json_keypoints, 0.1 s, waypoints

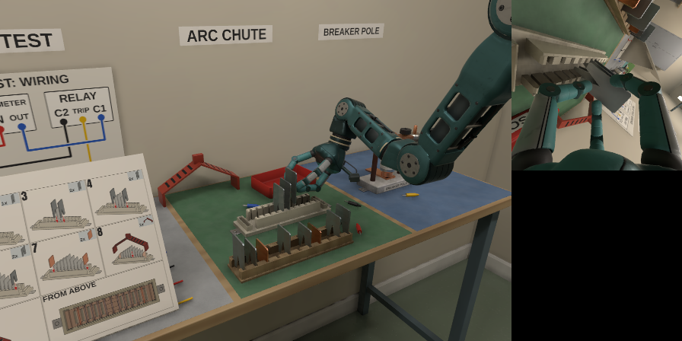R 510 -34 953, 34 80 -50, 20 46 87, 38, tips 0 -17 149, 28 16 153, -28 16 153. Base. Camera 41 744 1361, 57 -73 -38, -79 -62 -1
{"arm": {"points": [469.4, -129.5, 1013.1, 504.5, -47.1, 928.1, 515.9, -20.5, 978.4], "thumb": [0.0, -17.1, 148.8], "index": [27.9, 16.1, 152.8], "middle": [-28.3, 16.3, 152.8]}, "base": [0.0, 0.0, 0.000]}

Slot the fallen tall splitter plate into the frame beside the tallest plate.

{"arm": {"points": [470.8, -129.1, 1008.7, 507.4, -43.2, 930.3, 515.9, -23.5, 967.6], "thumb": [0.0, -17.7, 148.7], "index": [12.2, 7.3, 146.9], "middle": [-13.9, 7.6, 147.1]}, "base": [0.0, 0.0, -0.001]}
